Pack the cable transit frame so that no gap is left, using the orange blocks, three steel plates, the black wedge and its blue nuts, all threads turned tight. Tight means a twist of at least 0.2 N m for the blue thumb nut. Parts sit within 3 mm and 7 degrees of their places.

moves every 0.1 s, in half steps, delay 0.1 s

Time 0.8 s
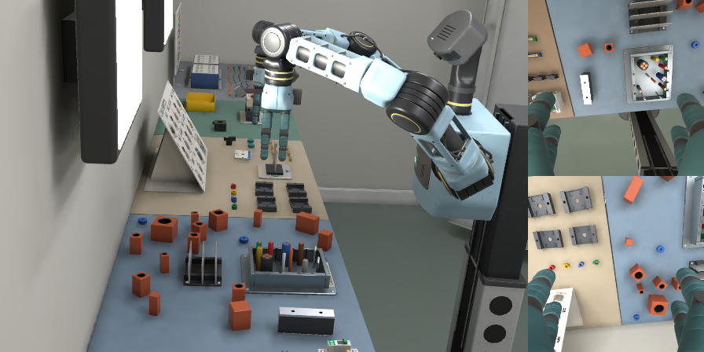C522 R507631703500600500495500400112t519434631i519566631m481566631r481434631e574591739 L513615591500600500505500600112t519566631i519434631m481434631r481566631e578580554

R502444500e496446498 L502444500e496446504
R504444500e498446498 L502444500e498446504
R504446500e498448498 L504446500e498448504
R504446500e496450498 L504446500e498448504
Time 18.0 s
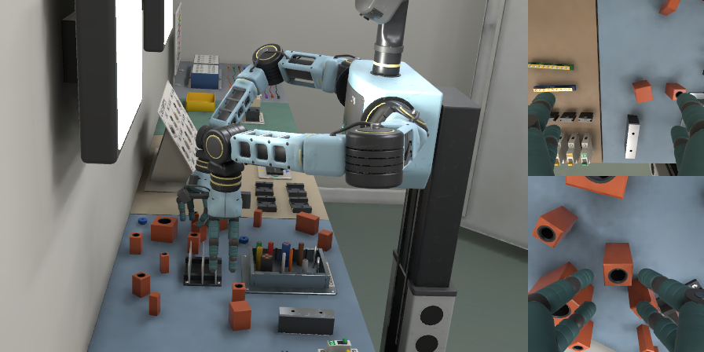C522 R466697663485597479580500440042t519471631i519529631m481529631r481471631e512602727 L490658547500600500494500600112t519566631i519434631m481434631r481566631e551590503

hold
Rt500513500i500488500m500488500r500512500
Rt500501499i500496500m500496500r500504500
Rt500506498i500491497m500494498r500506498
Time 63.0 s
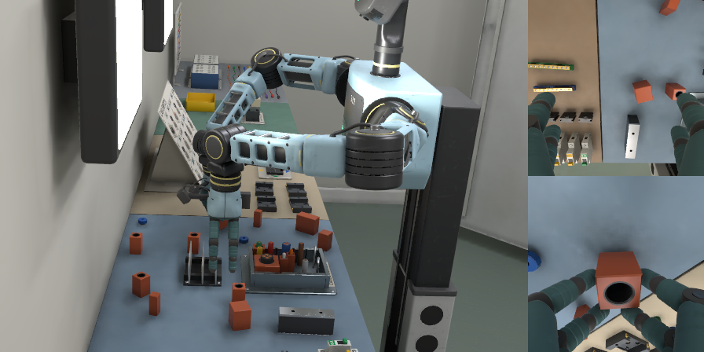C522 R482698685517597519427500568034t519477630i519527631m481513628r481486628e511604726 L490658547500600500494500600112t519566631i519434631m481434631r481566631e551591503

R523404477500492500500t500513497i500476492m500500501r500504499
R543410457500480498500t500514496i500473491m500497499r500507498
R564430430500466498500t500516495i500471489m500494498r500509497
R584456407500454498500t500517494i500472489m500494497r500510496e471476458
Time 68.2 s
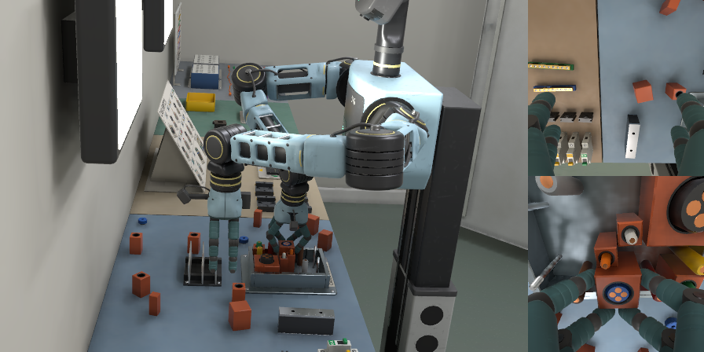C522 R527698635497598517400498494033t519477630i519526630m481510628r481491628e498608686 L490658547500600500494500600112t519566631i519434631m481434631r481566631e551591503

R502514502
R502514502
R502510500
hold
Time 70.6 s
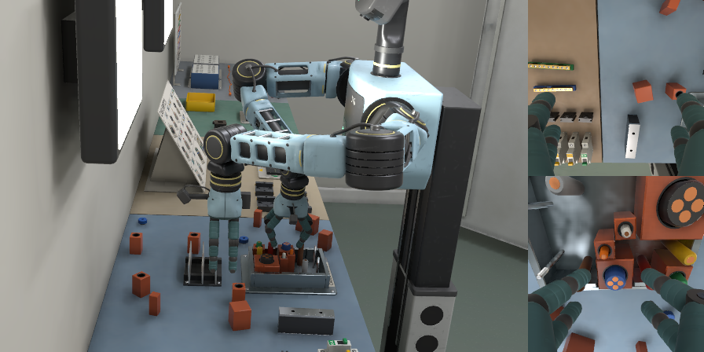C522 R526692635497599517400498494047t519469631i519532631m481533631r481458631e498605688 L490658547500600500494500600112t519566631i519434631m481434631r481566631e551591503

R392472531516508499500i500499500m500499500r500507500
R371486538518510499500t500505499i500492499m500493499r500504500
R361494539520510499500t500501500i500499500m500499500r500504500
R357496541520510499500m500499500
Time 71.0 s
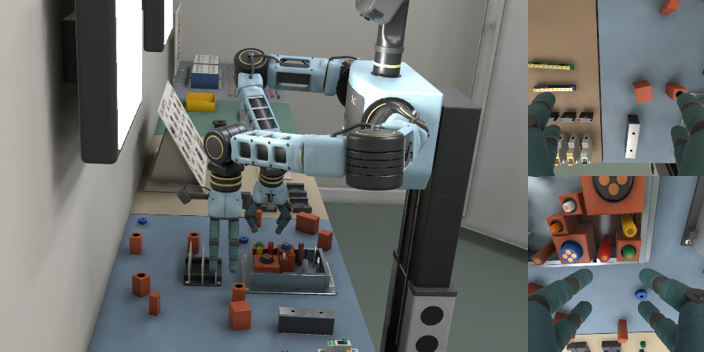C522 R510686639499597524400499498042t519471631i519529631m481530631r481467631e498599694 L490658547500600500494500600112t519566631i519434631m481434631r481566631e551591503

R357498541520510499500t500498500
R357498541520510499500
R363502540520510501500t500499500
R373508536518508501500
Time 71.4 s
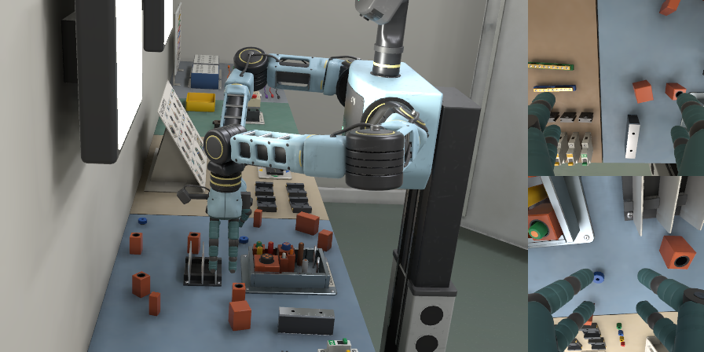C522 R486685646502593535400501505041t519471631i519529631m481529631r481470631e498599694 L490658547500600500494500600112t519566631i519434631m481434631r481566631e551591503

R408522528514506501500
R445532519
R477528509
hold
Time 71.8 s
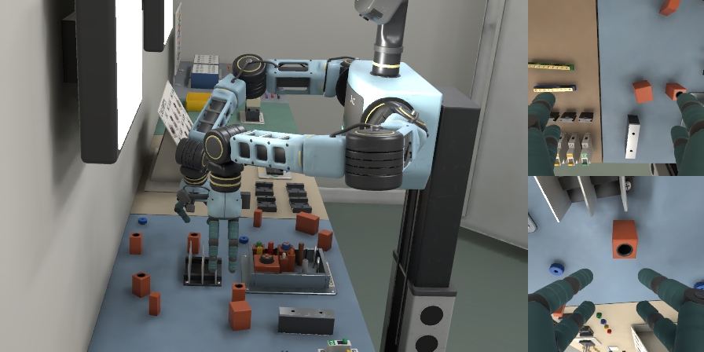C522 R468688651505590543400501509042t519471631i519529631m481529631r481470631e498603688 L490658547500600500494500600112t519566631i519434631m481434631r481566631e551591503

hold
hold
hold
R502516500
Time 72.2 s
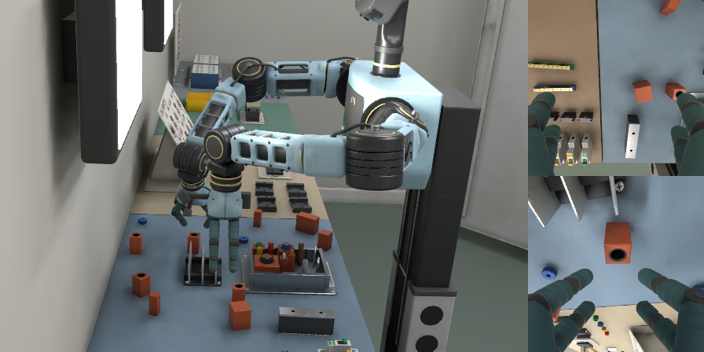C522 R467690651504590544400500509042t519471631i519529631m481529631r481470631e498604687 L490658547500600500494500600112t519566631i519434631m481434631r481566631e551591503

R504530500
R504542500
R504544500
R502540502
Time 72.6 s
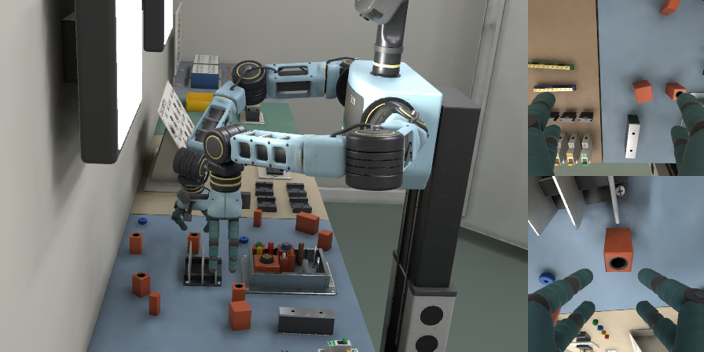C522 R468694651504590544400500509042t519471631i519529631m481529631r481470631e498607686 L490658547500600500494500600112t519566631i519434631m481434631r481566631e551591503

R502534502t500506500i500494500m500494500r500506500
R502522502t500512500i500488500m500488500r500512500
R502512502t500512500i500488500r500512500
Rt500511500i500489500m500489500r500512500
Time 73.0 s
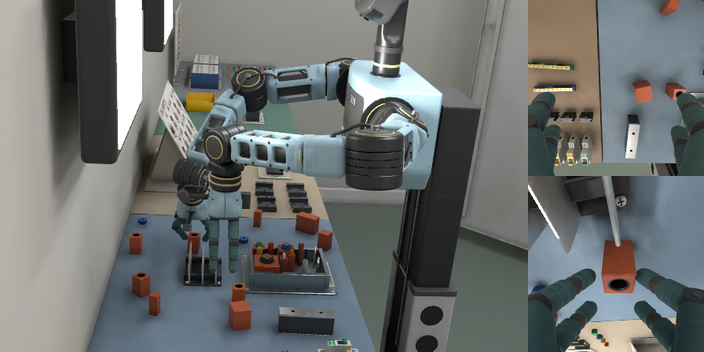C522 R467700651504590544400500509033t519476631i519525631m481525631r481474631e498611684 L490658547500600500494500600112t519566631i519434631m481434631r481566631e551591503

Rt500503499i500494498m500495499r500506498
Rt500508496i500484493m500489495r500512494
Rt500514493i500475488m500482491r500518490
hold
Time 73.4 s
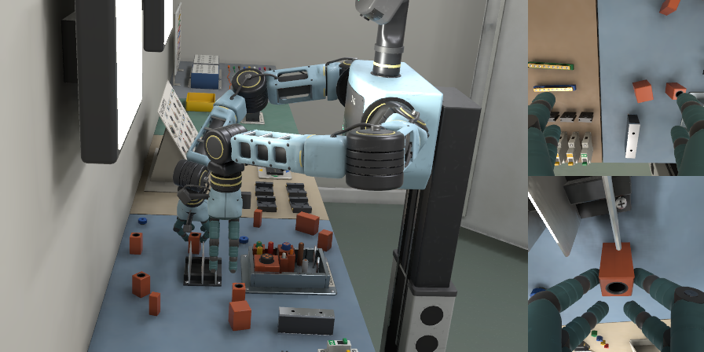C522 R467701651504590544400500509025t519480631i519521632m481514630r481486630e498611684 L490658547500600500494500600112t519566631i519434631m481434631r481566631e551591503

R504496502t500517494i500475490m500487494r500513495
R504476502m500491496r500509497
R504452502
R506424500
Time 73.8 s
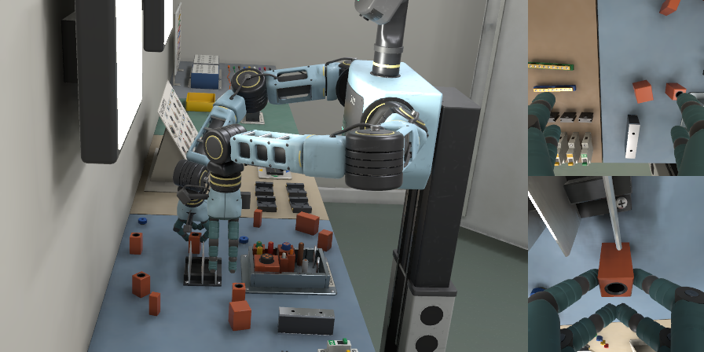C522 R468700651504590544400500509023t519481630i519520631m481506626r481495626e498611684 L490658547500600500494500600112t519566631i519434631m481434631r481566631e551591503

R514408497500502500500i500474488r500509495
R529410492500514500500
R545422489500528500500e499456512 Le496500502
R563444482500550500500
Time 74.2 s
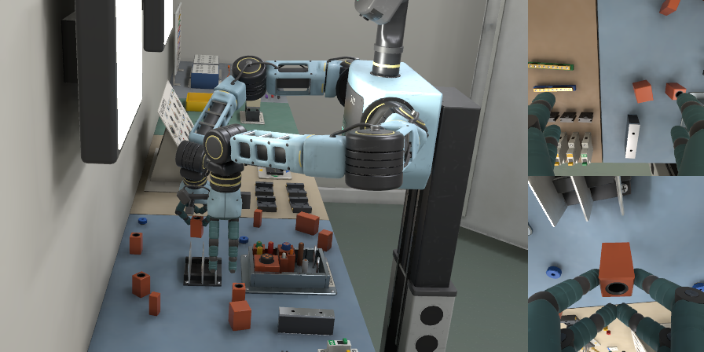C522 R469687650504590543401500510023t519481630i519520631m481506627r481495626e498603688 L490658547500600500494500600112t519566631i519434631m481434631r481566631e551591503

R577462479500566500500
R590480474502578498500
R598490470500582498500
R604498470500584498500
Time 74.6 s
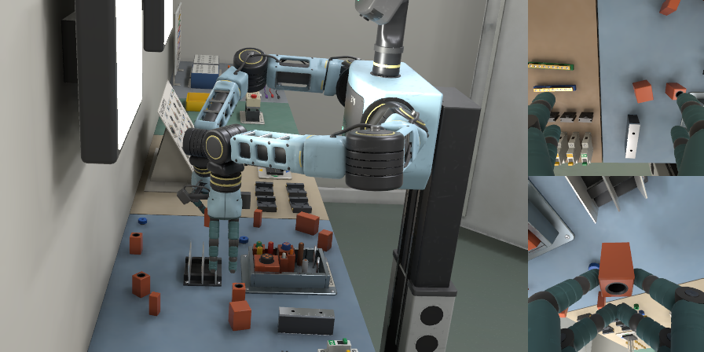C522 R481679646517590539409499542023t519481630i519520631m481506627r481495626e498599690 L490658547500600500494500600112t519566631i519434631m481434631r481566631e551591503

R608500469500584498500
R610500469500586498500
R610498469500586498500e504504534
R608498469500586498500e506500538
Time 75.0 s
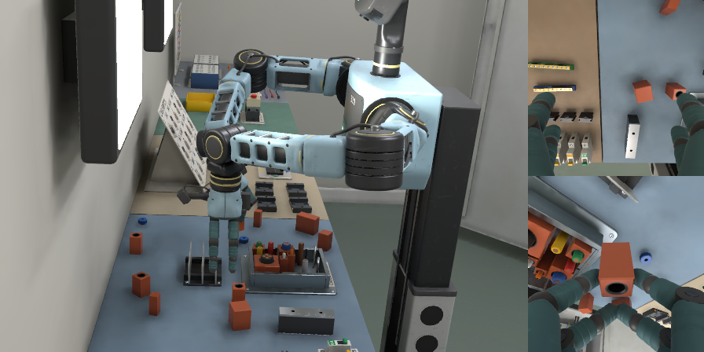C522 R499679641534590527439499579023t519481630i519520631m481506627r481495626e498600695 L490658547500600500494500600112t519566631i519434631m481434631r481566631e551591503

R606500471500582498500
R590506476500568498500
R567512482500550498500
R539512490498530498500
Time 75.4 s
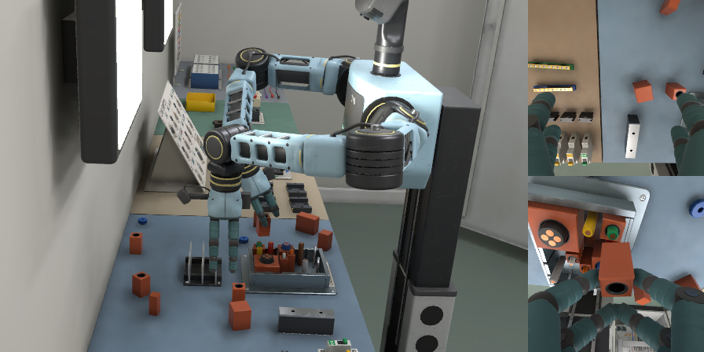C522 R516679635542590509481499598023t519481630i519520631m481506627r481495626e499600701 L490658547500600500494500600112t519566631i519434631m481434631r481566631e551591503

hold
R508502500500506500500
R504500502500502500500
hold
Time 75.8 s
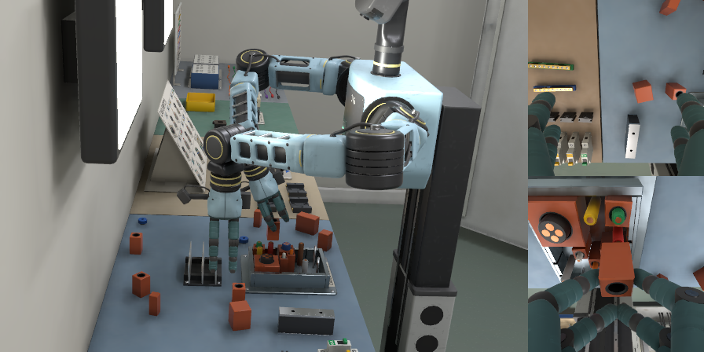C522 R521680633544590503494500600023t519481630i519520631m481506627r481495626e500601702 L490658547500600500494500600112t519566631i519434631m481434631r481566631e551591503

hold
R502500502
R498504504500500498500
R496508504
R496510506
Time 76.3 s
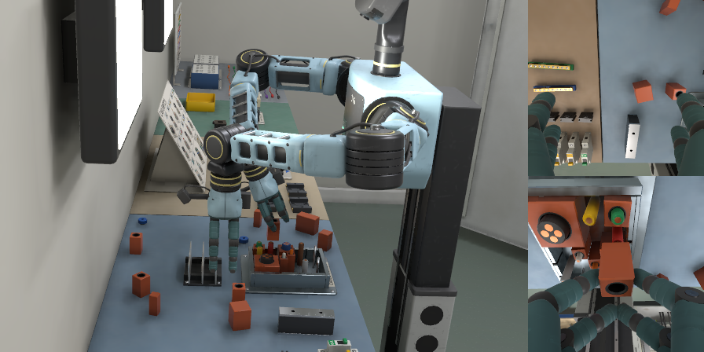C522 R520681634544590503494499600023t519481630i519520631m481506627r481495626e500602703 L490658547500600500494500600112t519566631i519434631m481434631r481566631e551591503

R498510506500500498500
R500510504
R500512502
R502514502
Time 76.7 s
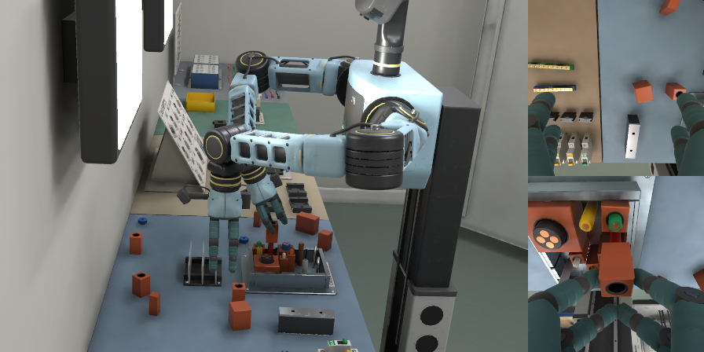C522 R520683634545589503494499600023t519481630i519520631m481506627r481495626e500603703 L490658547500600500494500600112t519566631i519434631m481434631r481566631e551591503

R502514502
R502514502
R502512502
R502512502
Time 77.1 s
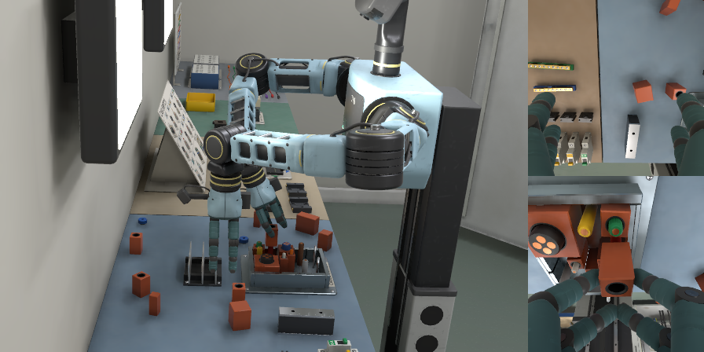C522 R520685634546589503494499600023t519481630i519520631m481506627r481495626e500605702 L490658547500600500494500600112t519566631i519434631m481434631r481566631e551591503

R502514502
R502514502
R502514502
R502514502
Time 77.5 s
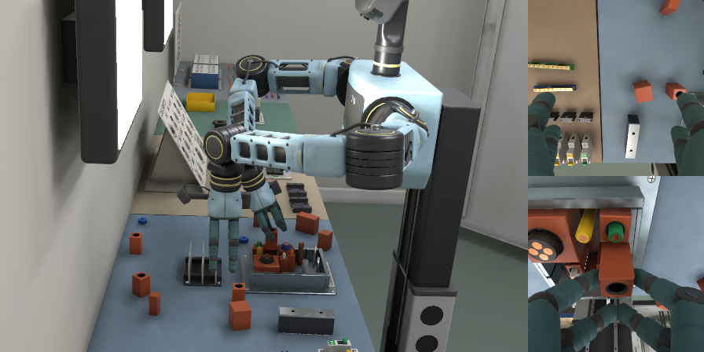C522 R520688634545589503494499600023t519481630i519520631m481506627r481495626e500606701 L490658547500600500494500600112t519566631i519434631m481434631r481566631e551591503

R502514502
R502514502
R502512502
R502512502
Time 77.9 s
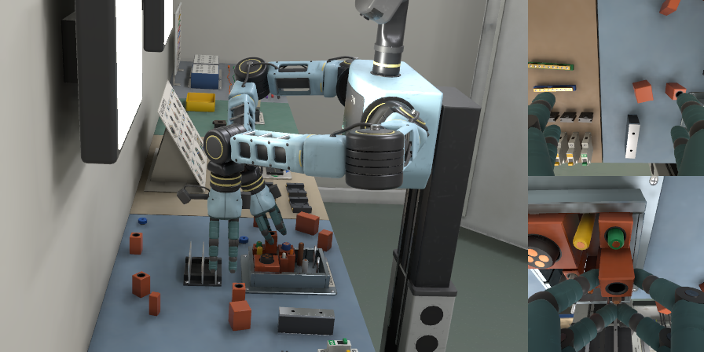C522 R520690634546589503494499600023t519481630i519520631m481506627r481495626e500607701 L490658547500600500494500600112t519566631i519434631m481434631r481566631e551591503

R502514502
R502514502
R502514502
R502512502
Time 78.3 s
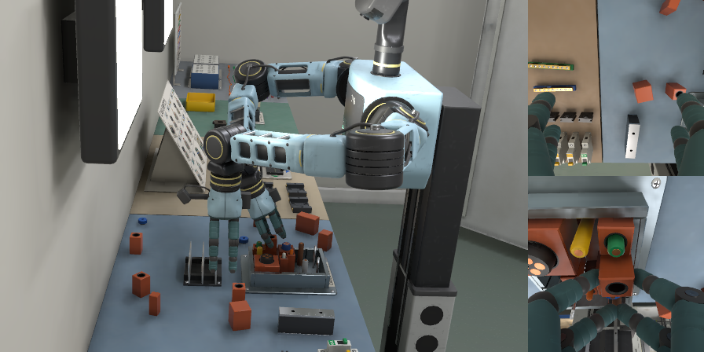C522 R520693634545589503494499600023t519481630i519520631m481506627r481495626e500608700 L490658547500600500494500600112t519566631i519434631m481434631r481566631e551591503

R502514502
R502514502
R502514502
R502514502
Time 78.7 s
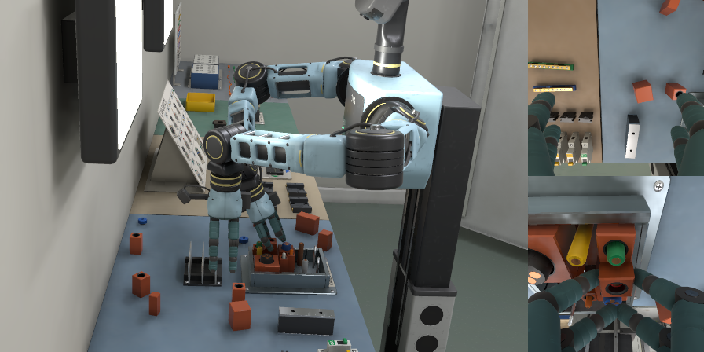C522 R520695634545589503494499600023t519481630i519520631m481506627r481495626e500610700 L490658547500600500494500600112t519566631i519434631m481434631r481566631e551591503

R502510502
hold
R502498502
hold
hold
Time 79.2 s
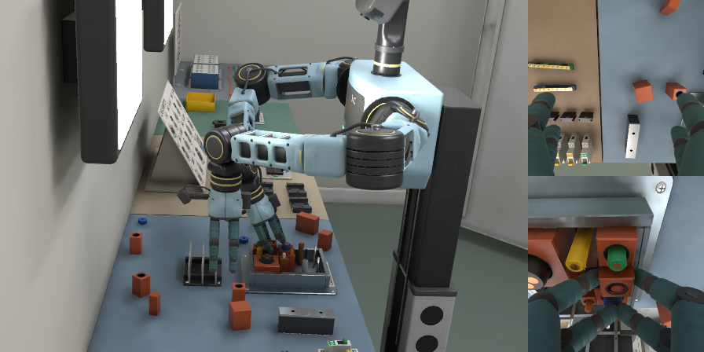C522 R520696634546589503494499600023t519481630i519520631m481506627r481495625e500611699 L490658547500600500494500600112t519566631i519434631m481434631r481566631e551590503

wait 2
R502500502
Rt500512496i500479492m500492496r500506497
R502500502t500504499i500493498m500497499r500502499
R502500500t500499500i500501500m500501500r500499500
Rt500497500i500503500m500503500r500497500
Rt500495500i500505500m500505501r500495501
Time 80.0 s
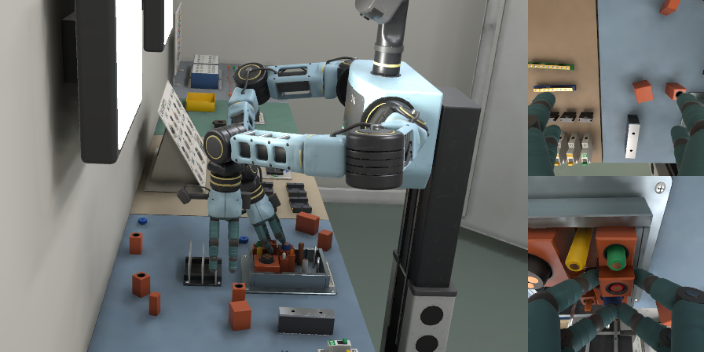C522 R520696634545589503494499600025t519480631i519521631m481507627r481494626e500610699 L490658547500600500494500600112t519566631i519434631m481434631r481566631e551591503

Rt500492500i500507499m500513502r500484503
Rt500495500i500505499m500515503r500479504
Rt500498500i500502500m500514503r500483504
R502496502i500499500r500491502 L502500506500502500500t500494500i500506500m500506500r500494500
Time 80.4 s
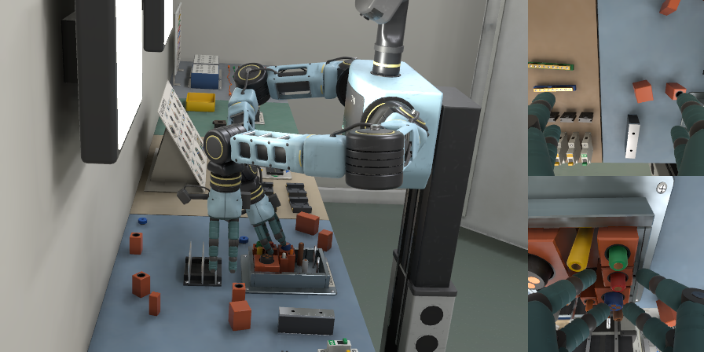C522 R520696634545589503494499600039t519473631i519528631m481517629r481483628e500611699 L490658547500600500494500600112t519566631i519434631m481434631r481566631e551591503

R502478502m500505501r500497501 L499506524500512500500t500488500i500512500m500512500r500488500
R502458504m500503501r500499501 L493516550500526500500t500488500i500512500m500512500r500488500
R497440514500500502500 L487530585500546500500t500489500i500511500m500511500r500489500
R488434529500500504500 L481542615500562500500t500489500i500511500m500511500r500489500
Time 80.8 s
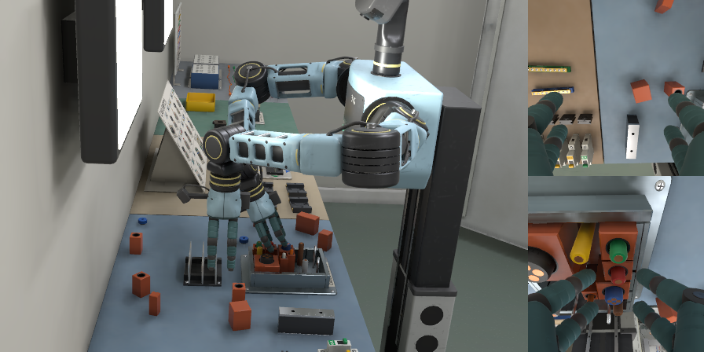C522 R520693634545589503494499600038t519473631i519527631m481525631r481474630e500609700 L489659550500600500500500600096t519556631i519443631m481443631r481557631e549590504

R472438562499500512500 L477548637500572500500t500489500i500511500m500511500r500489500e387488571
R456450593499500520500 L475552645502576502500t500489500i500511500m500511500r500489500e384494587
R445460617498500526500 L477552649502578502500t500489500i500511500m500511500r500489500
R442466627498498528500 L477554647502578502500t500489500i500511500m500511500r500489500
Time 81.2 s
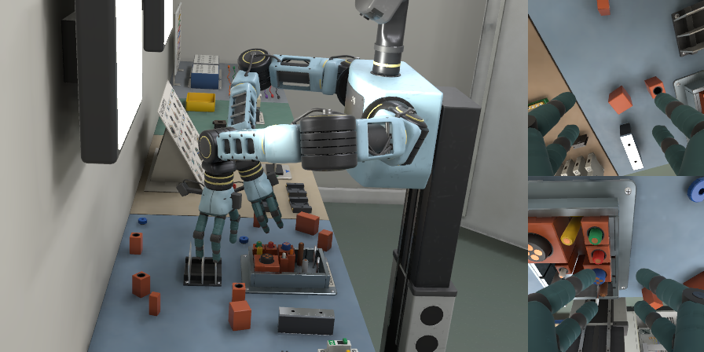C522 R514682644538593502494500600038t519473631i519527631m481527631r481473631e504599715 L484668573501600499542500591069t519542631i519456631m481456631r481543631e526588519

R440468630500498528500 L477554647502578502500t500489500i500511500m500511500r500489500
R440470632500498528500 L477554645502578502500t500488500i500512500m500512500r500488500
R438470632500500528500 L477554645502580500500t500488500i500512500m500512500r500488500
R438472630500500528500e599490590 L477552645504580500500t500487500i500512500m500512500r500488500
